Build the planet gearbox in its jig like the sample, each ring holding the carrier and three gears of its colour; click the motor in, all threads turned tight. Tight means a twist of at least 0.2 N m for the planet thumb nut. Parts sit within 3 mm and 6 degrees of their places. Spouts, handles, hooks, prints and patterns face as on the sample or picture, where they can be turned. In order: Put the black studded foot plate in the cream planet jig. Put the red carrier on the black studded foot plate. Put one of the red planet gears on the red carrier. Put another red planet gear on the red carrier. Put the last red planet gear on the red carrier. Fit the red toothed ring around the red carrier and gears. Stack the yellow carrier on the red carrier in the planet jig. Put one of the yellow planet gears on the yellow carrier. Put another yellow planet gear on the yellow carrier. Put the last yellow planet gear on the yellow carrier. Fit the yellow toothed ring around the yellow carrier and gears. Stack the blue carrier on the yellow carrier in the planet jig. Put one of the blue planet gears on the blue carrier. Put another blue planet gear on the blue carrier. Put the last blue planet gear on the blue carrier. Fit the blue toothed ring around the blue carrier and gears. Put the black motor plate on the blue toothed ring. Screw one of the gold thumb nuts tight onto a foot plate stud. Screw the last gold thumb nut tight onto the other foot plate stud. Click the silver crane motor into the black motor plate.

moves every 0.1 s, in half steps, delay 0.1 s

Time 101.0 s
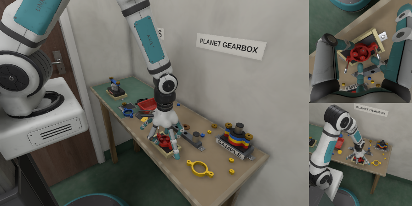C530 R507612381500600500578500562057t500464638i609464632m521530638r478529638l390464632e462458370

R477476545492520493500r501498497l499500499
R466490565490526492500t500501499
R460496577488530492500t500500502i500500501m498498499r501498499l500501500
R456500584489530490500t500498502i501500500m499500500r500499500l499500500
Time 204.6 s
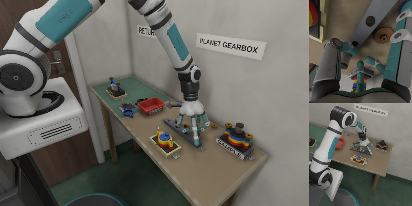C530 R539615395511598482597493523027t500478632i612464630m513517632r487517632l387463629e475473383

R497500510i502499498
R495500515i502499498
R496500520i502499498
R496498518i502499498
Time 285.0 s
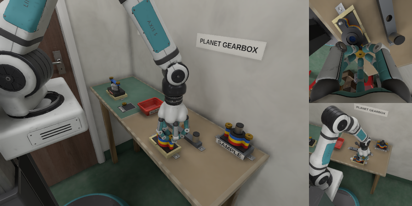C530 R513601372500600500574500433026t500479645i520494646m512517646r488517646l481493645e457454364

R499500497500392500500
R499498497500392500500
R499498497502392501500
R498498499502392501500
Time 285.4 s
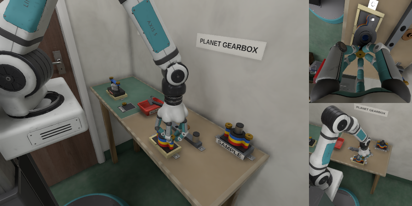C530 R513602372500600499600500506026t500479645i520494646m512517646r488517646l481493645e457454364

R498498499500392500500
R498498499500392500500
R498498499500392500500
R499498497500392500500
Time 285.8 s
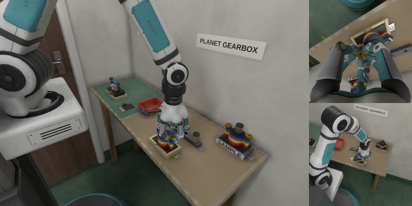C530 R513601372500600500565500576026t500479645i520494646m512517646r488517646l481493645e457454364

R499498497500392500500
R498500499500392500500
R498500499500392500500
R498498499502392501500
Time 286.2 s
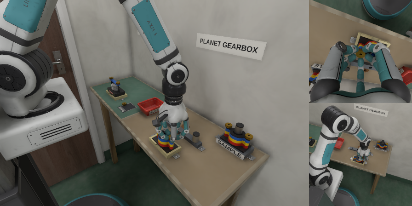C530 R513602372500600500491500600026t500479645i520494646m512517646r488517646l481493645e457454364

R499498497502392501500
R499498497501392498500
R498498499501392498500
R498498499500392500500r500499500
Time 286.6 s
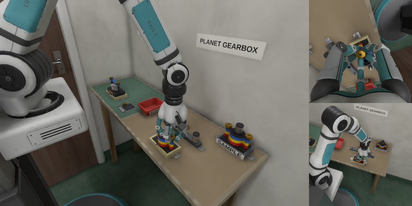C530 R513602372500600500423500563026t500479645i520494646m512517646r488517646l481493645e457454363

R498500499500400500500t500499501i500499501m500500501r500500501l499500501
R498502499500436500500t500502501i497500501m499498501r501498501l502501501
R499502497l502501501
Rt500502499i496501498m497496498r503496498l504501499
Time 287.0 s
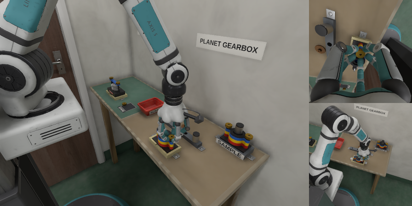C530 R513602372500600500400500505027t500478646i520494646m512517646r488517646l480493646e458454364

Rt500505497i491503495m494492495r506491495l509503495
R498500499t500506497r507491494
Rr506492495l509503495
hold
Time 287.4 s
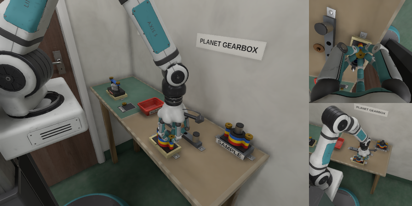C530 R513602372500600500400500501022t500481645i518494646m511515646r489515646l482494646e458455364

Ri491503495
R499498497500506500500m495493495r506492495
R499498497500544500500t500505497m494492495l509503495
R499498497500584500500
R499498497500604500500t500506497i490504495r506491494l510503495
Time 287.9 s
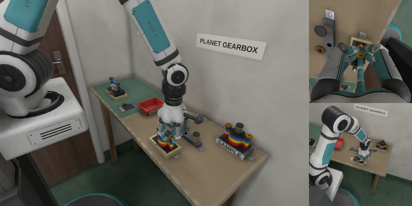C530 R513602372500600500401500514021t500481646i518494646m511515646r489515646l482494646e458455364

R499498497500608500500t500507497i489504494m493491494r507489493l512503494
R498498499500608500500t500508496i488505493m492490493r508489492l513503493
R498498499500608500500
R501498498500608500500
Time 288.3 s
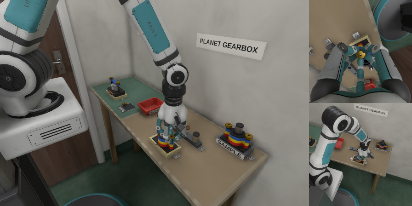C530 R513602372500600500439500579021t500481645i518494646m511515646r489515646l482494646e458455364

R501498498500608500500r507489493
R500498500498608499500
R498498499498608499500
R499498497500608500500
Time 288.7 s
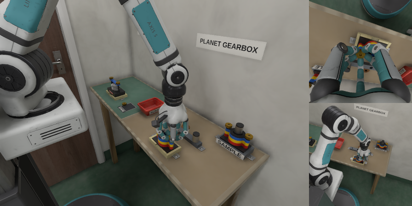C530 R513602372500600500514500599021t500481645i518494646m511515645r489515646l483494645e458455364

R499498497500608500500
R499498497500608500500
R498498499500608500500
R498498499500608500500
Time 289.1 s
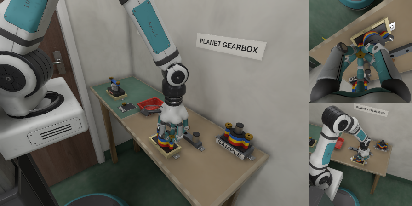C530 R513602372500600500581500559021t500481645i518494646m511515645r489515646l483494645e458455364

R498496499500608500500
R499496497501608498500
R499498497501608498500
R499498497500608500500
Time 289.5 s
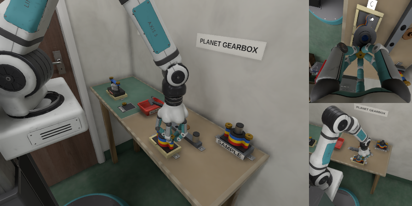C530 R513602372500600500599500484021t500481645i518494646m511515645r489515646l483494645e458455364

R498498499500610500500
R498498499500608500500
R498496499500608500500
R499496497500608500500
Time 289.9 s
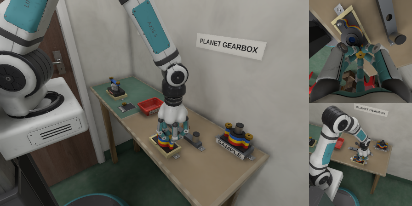C530 R513602372500600500565500424021t500481645i518494646m511515645r489515646l483494645e458455364

R499498497500608500500
R499498497500608500500
R500498500498608499500
R500496500498608499500
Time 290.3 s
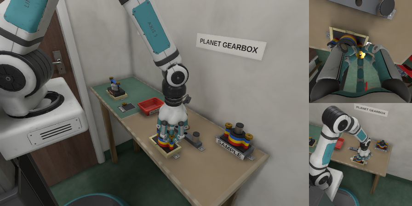C530 R513602372500600500481500402021t500481645i518494646m511515645r489515646l483494645e458455364

R498496499500608500500
R499498497500608500500
R499498497500602500500t500506497i491503495m494493496r506492495l510503495
R499494497500564500500t500502499i497501499m498498499r502497499l503501499
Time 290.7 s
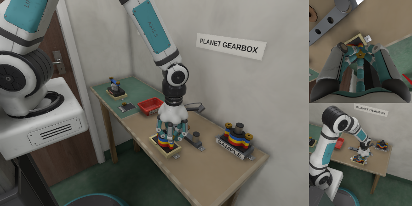C530 R513602372500600500423500437021t500481645i518494646m511515645r489515646l483494645e458455364

R499492497500516500500t500499500i501500500m501500500r499500500l499500500
R498494499500460500500
R498496499500416500500m500500499r500500499l500500499
R498496499500396500500t500499499i501499499m500501499r500501499l500500499
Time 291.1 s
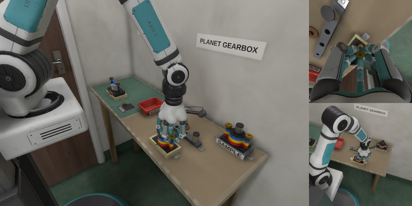C530 R513602372499600500409500459024t500480646i519494646m512516646r488516646l481494646e458454364

R499498497500392500500t500498500i501499500m501501500l499499500
R499500497502392501500m501501500
R498500499502392501500t500500501l499500500
R498498499501392498500i501500500r499501500l499500500
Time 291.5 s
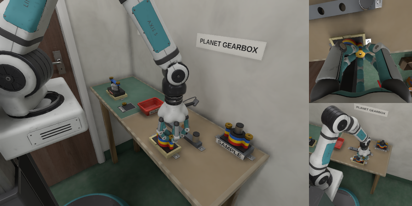C530 R513602372499600500465500407026t500478645i520493646m512517645r488516645l480493646e458454364

R498498499501392498500t500499501i502500501m501502501r499502501l498500501
R499498497500392500500
R499498497500392500500m501502501r499502501l498500501
R498498499500392500500t500498500i501500500
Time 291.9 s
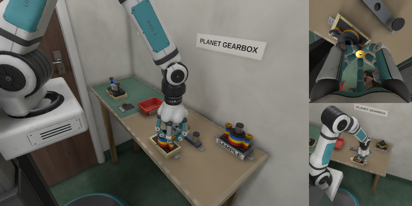C530 R513602372500600500542500409029t500478646i521493646m513518646r487518646l479493646e457454364

R498498499500392500500
R498498499500392500500
R499500497500392500500
R499500497500392500500
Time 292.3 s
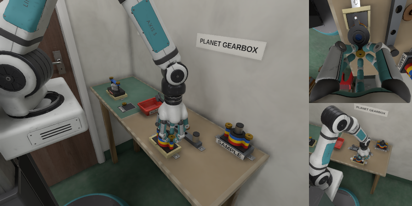C530 R513601372500600500594499467031t500476646i522493646m514519646r486519646l478493647e457454364

R501498498499392502500
R500498500499392502500i501500500
R498498499502392501500
R496498499502392501500
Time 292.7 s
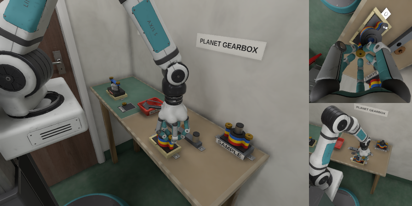C530 R514602372500600499590500544031t500476646i522493646m514519646r486519646l478493647e458454364

R499498497500392500500
R498498499500392500500
R498498499500392500500
R498498499500392500500
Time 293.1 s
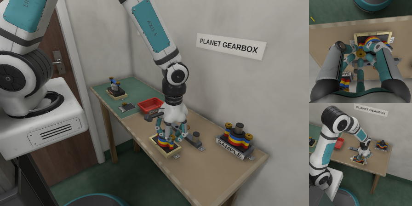C530 R513601372500600500531500595031t500476646i523493646m514519646r486519646l478493647e457454364

R499500497500392500500
R499500497502392501500
R498498499502392501500
R498498499501392498500
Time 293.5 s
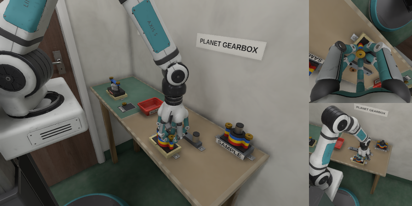C530 R513602372500600500453500588031t500476646i523493646m514519646r486519646l478493647e458454364

R498498499501392498500
R499498497500392500500
R499498497500400500500t500501500i499500500m499499500r501499500l502500500
R498502499500436500500t500505500i495501500m497496500r503496500l505501500
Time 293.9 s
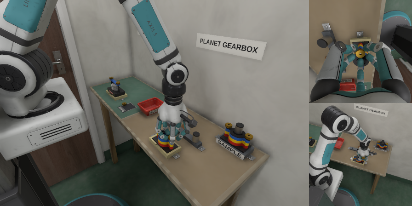C530 R513601372500600500404500528031t500476646i523493646m514519646r486519646l478493647e457454364

R498504499
Rt500502500i498501500m499499500r501499500l501501500
Rt500502499i496501498m497496498r503496498l505502498
Rt500505497i491503495m494492495r506492495l510503495
Rt500508495i488504493m492489493r508489493l513504492
